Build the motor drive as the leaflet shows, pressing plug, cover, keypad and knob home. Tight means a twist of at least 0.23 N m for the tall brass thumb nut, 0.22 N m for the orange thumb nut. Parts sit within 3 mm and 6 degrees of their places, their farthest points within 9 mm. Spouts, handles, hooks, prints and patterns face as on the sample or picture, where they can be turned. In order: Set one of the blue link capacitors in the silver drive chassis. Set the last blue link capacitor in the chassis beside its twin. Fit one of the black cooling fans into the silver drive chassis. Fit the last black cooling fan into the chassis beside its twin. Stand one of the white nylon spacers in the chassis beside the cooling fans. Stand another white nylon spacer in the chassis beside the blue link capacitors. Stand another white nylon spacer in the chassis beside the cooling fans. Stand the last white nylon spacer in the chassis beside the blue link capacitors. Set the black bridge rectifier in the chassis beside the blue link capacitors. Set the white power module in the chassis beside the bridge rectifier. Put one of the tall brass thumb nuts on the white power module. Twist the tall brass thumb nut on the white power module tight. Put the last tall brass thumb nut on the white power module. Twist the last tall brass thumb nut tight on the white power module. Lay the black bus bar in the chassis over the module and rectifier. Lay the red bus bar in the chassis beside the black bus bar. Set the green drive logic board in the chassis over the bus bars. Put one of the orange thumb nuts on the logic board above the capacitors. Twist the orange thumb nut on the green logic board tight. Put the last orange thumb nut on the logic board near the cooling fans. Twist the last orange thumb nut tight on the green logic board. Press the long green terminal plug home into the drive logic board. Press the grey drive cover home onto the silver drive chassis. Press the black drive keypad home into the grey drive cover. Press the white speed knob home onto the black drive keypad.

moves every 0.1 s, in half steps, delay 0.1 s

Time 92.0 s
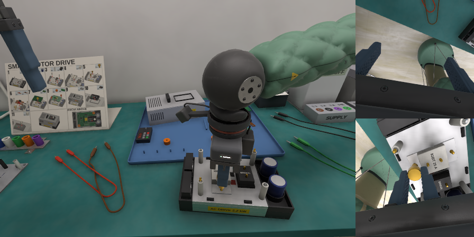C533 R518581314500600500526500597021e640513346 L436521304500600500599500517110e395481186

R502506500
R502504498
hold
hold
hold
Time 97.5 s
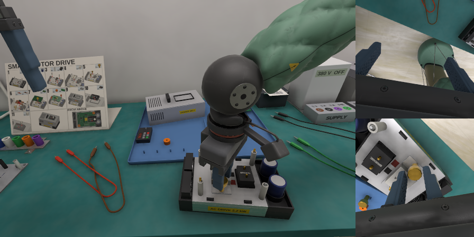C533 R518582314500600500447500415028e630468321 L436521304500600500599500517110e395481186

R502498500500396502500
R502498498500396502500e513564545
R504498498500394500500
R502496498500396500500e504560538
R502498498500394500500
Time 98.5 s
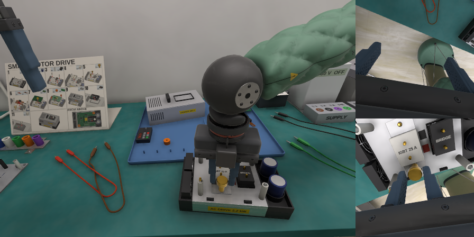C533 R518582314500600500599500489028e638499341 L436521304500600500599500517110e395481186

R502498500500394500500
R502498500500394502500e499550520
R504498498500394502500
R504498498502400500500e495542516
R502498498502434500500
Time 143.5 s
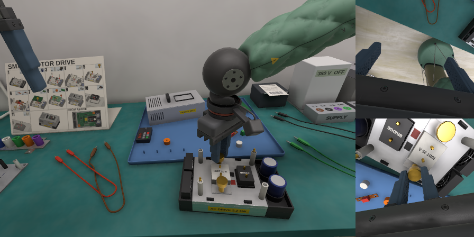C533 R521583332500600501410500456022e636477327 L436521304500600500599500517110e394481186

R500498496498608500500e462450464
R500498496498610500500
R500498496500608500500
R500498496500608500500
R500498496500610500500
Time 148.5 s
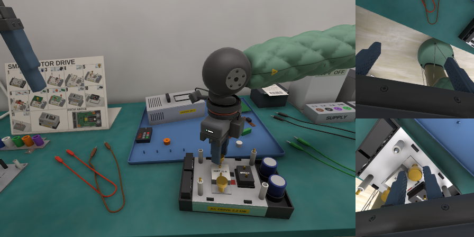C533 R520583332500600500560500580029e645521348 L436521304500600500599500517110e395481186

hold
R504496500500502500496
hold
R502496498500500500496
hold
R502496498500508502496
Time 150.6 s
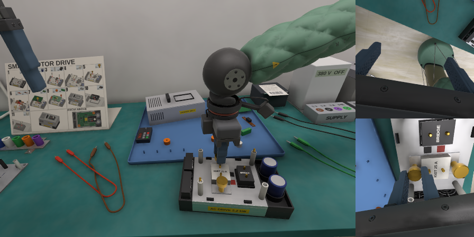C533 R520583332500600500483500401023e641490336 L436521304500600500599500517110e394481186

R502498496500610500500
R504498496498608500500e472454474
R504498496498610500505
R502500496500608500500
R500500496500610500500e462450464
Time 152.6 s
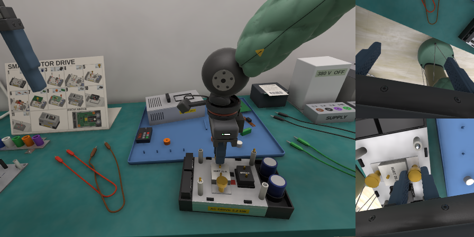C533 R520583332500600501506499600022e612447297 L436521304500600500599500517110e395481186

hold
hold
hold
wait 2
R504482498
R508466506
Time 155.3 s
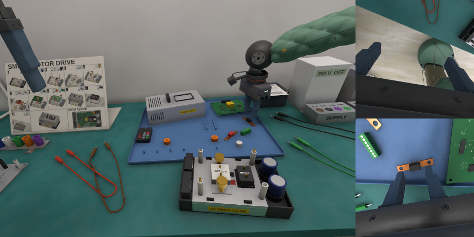C533 R563592396500600500472500596034e664494332 L436521304500600500599500517110e394482185

R502500500
R502508500500498500500e495524514
R502518498e499536520
R502522498e501538520
R502522498e499536520
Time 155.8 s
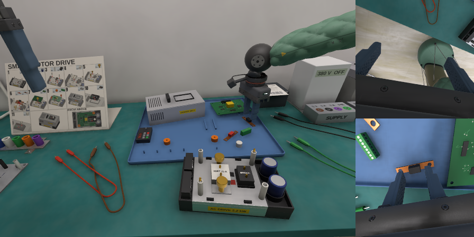C533 R563595396500600500472500596034e665497333 L436521304500600500599500517110e394482186

R502518498
R502512498
R502506498
hold
hold
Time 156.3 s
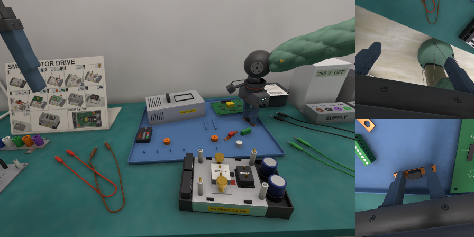C533 R562599396500600500471500596034e666501336 L436521304500600500599500517110e394481185

R502498498500500502466
hold
R502498498500500500500
hold
R502496500
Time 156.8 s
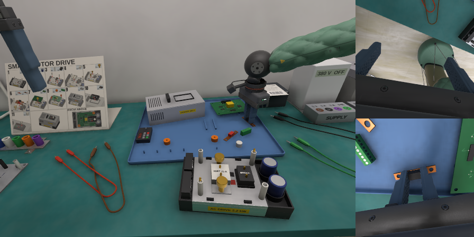C533 R562600396500600500471500596020e666501336 L436521304500600500599500517110e394481185

hold
hold
hold
R499478490500496500500
R493456480500492500500
R480440457500482500500
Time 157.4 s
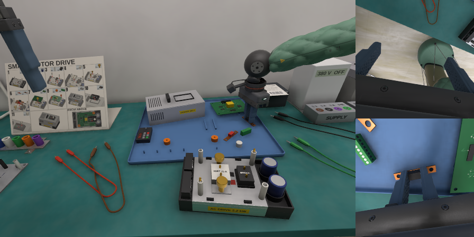C533 R562598396500600500470500595020e666501335 L436521304500600500599500517110e394481185

R470434434500470500500
R466438424500464500500
R461444418498462500500
R461452416498462500500
R461458416500464502500e482482495
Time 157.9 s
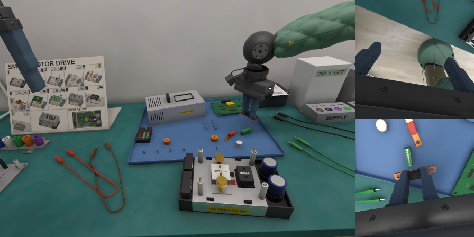C533 R554582379500600500446500584020e666493331 L436521304500600500599500517110e394481185

R461464418500464502500e478484497
R459466416500462500500e474486499
R459470416500462500500e472490504
R461474416498462500500e470492506
R461480416498462500500
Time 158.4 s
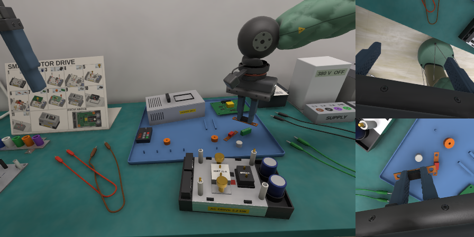C533 R542573356500600501420499560020e663487329 L436521304500600500599500517110e394481186

R461486418500462500500
R461492416500462502500
R461502418500464502500
R466522428498468500500
R472536439498472500500
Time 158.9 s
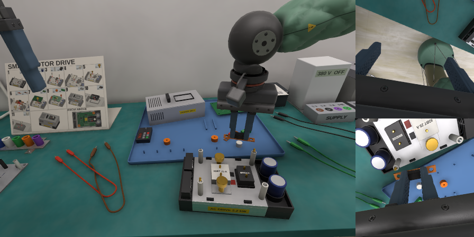C533 R531571334500600501404499527020e654485330 L436521304500600500599500517110e394481186

R484540463500484500500
R495532484500494502500
R502516494500498502500
hold
hold
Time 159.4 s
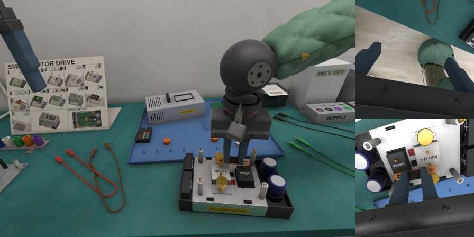C533 R527580325499600500401499514020e648488333 L436521304500600500599500517110e395481186

hold
R502504500e488502503
R502510500
R502510498500498500500
R502508498
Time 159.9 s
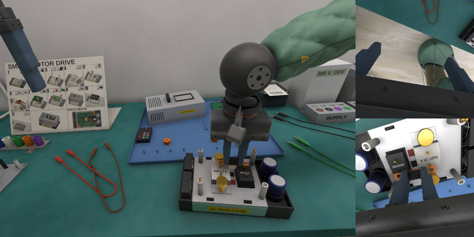C533 R527581325499600500401499513020e647488333 L436521304500600500599500517110e394481186

R502508498500500500500
R502508498
R502506498
R502504500
hold
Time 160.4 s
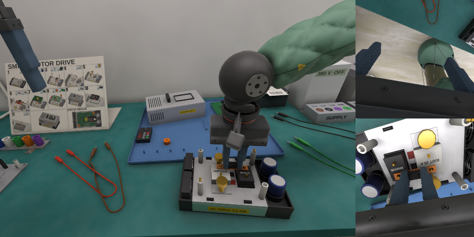C533 R527584325500600500401500513020e647489334 L436521304500600500599500517110e394481186

hold
hold
R502498498500500500510
R502498498500500500508
hold
hold
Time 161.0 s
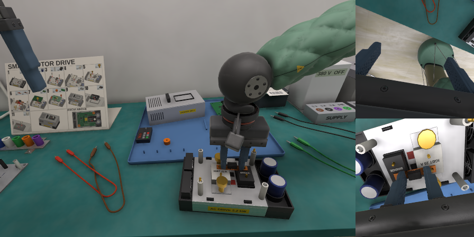C533 R527584325500600500401500513030e647489334 L436521304500600500599500517110e394481186

hold
hold
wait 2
R504476500
R506458508500496500500
R512458529500484500500
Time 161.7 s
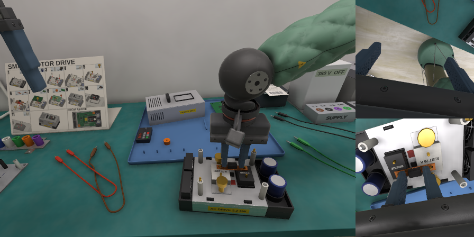C533 R527581326500600500401500513028e647489334 L436521304500600500599500517110e394481186

R517468551500474500500
R520484567500468500500
R522498573500464500507
R522508575500462500500e517542519
R522512575502462500500e513540517
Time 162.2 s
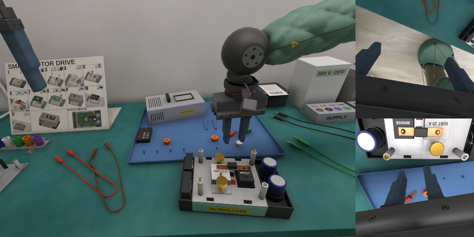C533 R531577342500600499401500484035e654494335 L436521304500600500599500517110e394481186

R522518573502464500500e511542517
R524520575502462500500
R524526577500462500500
R522530573500464502500
R520534569502466500500
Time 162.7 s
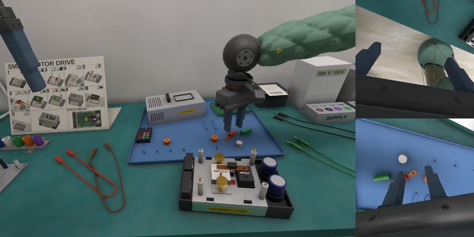C533 R537584365500600499415499448035e660508340 L436521304500600500599500517110e394481186

R517532557502470500500
R512530539500480500500
R509526524500488500500e493520510
R506512508
hold
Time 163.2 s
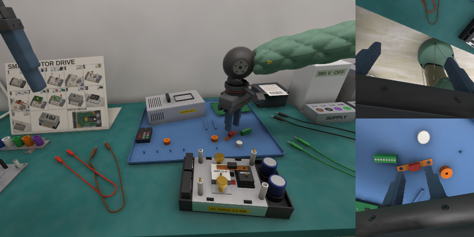C533 R540592375500600499425500434035e660514343 L436521304500600500599500517110e394481185

R502498498
hold
R502500498
R502508498
R502518498
R502522498
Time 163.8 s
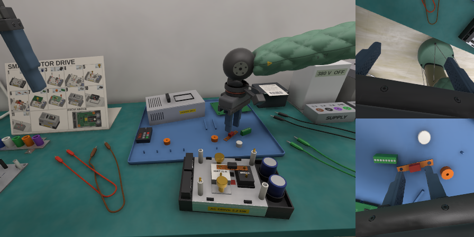C533 R540593375500600500425500434035e660515343 L436521304500600500599500517110e394481186

R502522498
R502516498
R502510498
R502506498
hold
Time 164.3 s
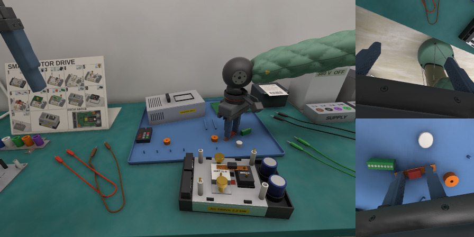C533 R540599375500600500425500434035e660517344 L436521304500600500599500517110e394481185

hold
R502498500502500502465
hold
R502496498500500500500
hold
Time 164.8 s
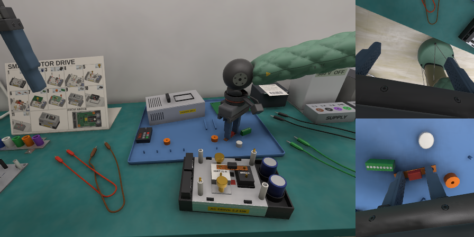C533 R540600375500600500425500434035e660518344 L436521304500600500599500517110e394481185

hold
hold
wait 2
R502478496
R500458492500502500500
R497436474500510500500
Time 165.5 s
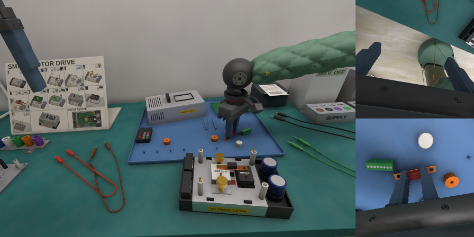C533 R540598375500600500425500434020e660517344 L436521304500600500599500517110e394481185

R491424454500520500500e491458486
R486422437500528500500e487450485
R484432423500532500500e485452485
R481448421500534500500e483458487
R481458421498534500500e479462487
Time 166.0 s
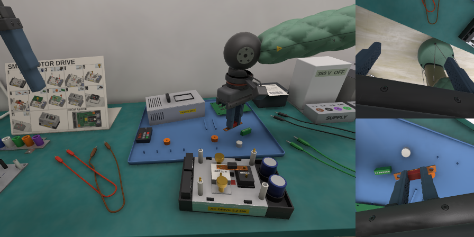C533 R536579360500600501412500453020e659502338 L436521304500600500599500517110e394481185

R481466419498534500500e477462487
R481474419500534500500e475462487
R481478417500536500500
R481484417498536500500
R483494419498534500500
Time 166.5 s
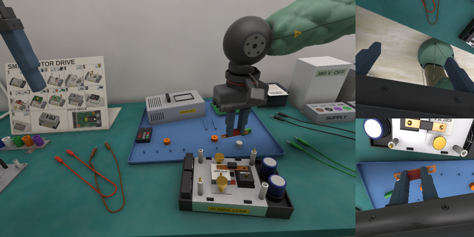C533 R531571338500600501401500485020e654490333 L436521304500600500599500517110e394481186

R483504421500534500500
R484518433500530500500
R489530445500524502500e464488500
R496532468498512502500e474500505
R499528488498504500500e483512511
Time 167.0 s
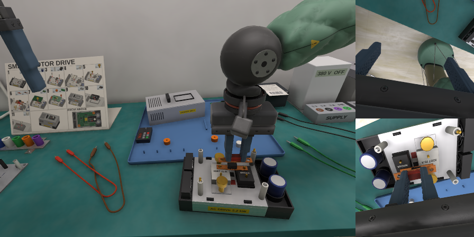C533 R526575321500600501401500511020e647484331 L436521304500600500599500517110e394481186

R502516498e489516511
hold
hold
hold
hold
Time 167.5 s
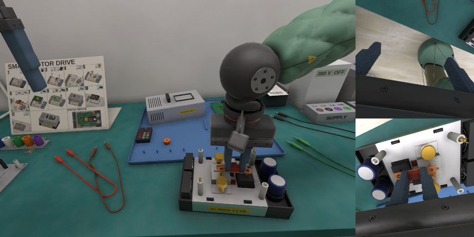C533 R526580319500600500401500513020e646485332 L436521304500600500599500517110e395481186

hold
R502504500
R502510498
R502510498
R502508498
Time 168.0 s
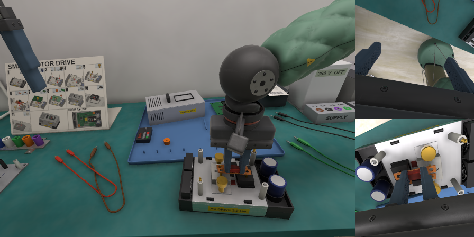C533 R526581319500600500401500513020e645486332 L436521304500600500599500517110e395481186

R502510498
R502510498
R502506498
R502504498
hold
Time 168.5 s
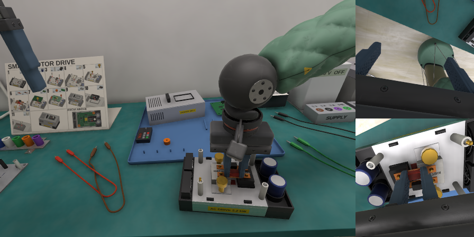C533 R526584319500600500401500513020e644487333 L436521304500600500599500517110e395481186

hold
R502498498500500500510
R502498498500498500508
hold
hold
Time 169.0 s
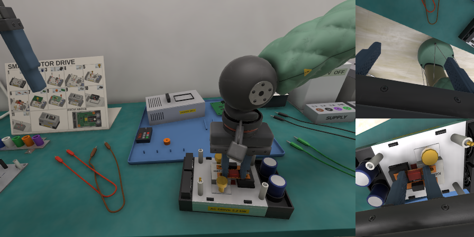C533 R526584319500600500401500512028e644487333 L436521304500600500599500517110e395481186

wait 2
R502480498
R504460502
R509454522
R515460547502498500500
R520468575500494500500
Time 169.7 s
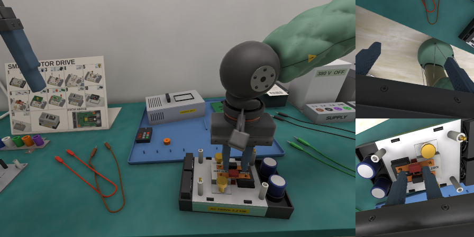C533 R527577323500600500401500512028e649486332 L436521304500600500599500517110e395481186

R523480593500492500514e527526510
R526492599500494500500e521528513
R526496599500494500500e517532515
R528500597502492500500e513532515
R528502599502492500500
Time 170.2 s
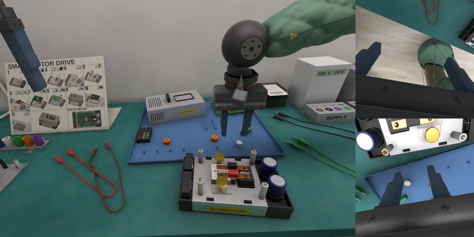C533 R532574346500600499400500506042e655492333 L436521304500600500599500517110e394481186

R526504597502494500500
R526506601502494500500
R526508599500492502500
R528510599500492502500e493534518
R526512597502492500500
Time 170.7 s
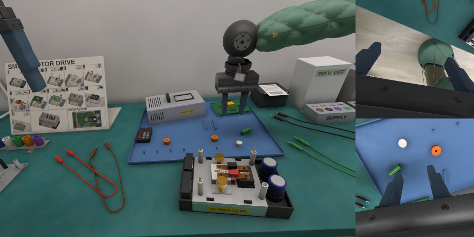C533 R539576374500600499400500499042e659501337 L436521304500600500599500517110e394481186

R526512599502492500500
R524514597502494500500
R526516597502494500500
R526518597502492500500
R526520597502492500500e465536522
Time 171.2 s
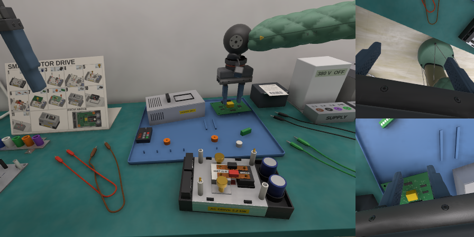C533 R545580402500600499400500492042e656509342 L436521304500600500599500517110e394482185

R523522587502494500500
R518520571502496500500
R513520547
R509516525502498502500
R505508510
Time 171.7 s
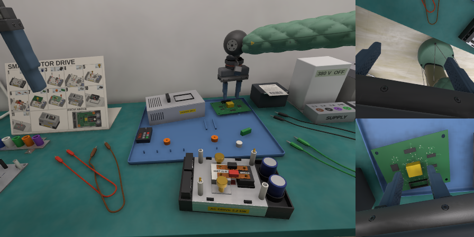C533 R550587424500600500401500487042e650517346 L436521304500600500599500517110e394482185

hold
hold
hold
R502510498
R502524500
